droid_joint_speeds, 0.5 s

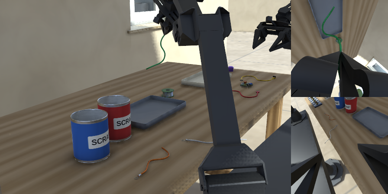R joints 21 -30 132 51 52 105, 289 -246 1061, 24 75 -62, 96 -29 1, 66. L joints 46 36 32 0 71 -66, 506 15 1132, 47 -47 -74, 76 -20 61, 2. Camera -138 931 1255, 60 -75 -29, -78 -62 -2

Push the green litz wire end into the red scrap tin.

[0.00, 0.00, 0.00, 0.00, 0.00, 0.00, 0.00, -0.35, -0.08, 0.07, 0.23, 0.09, 0.93, 1.00]
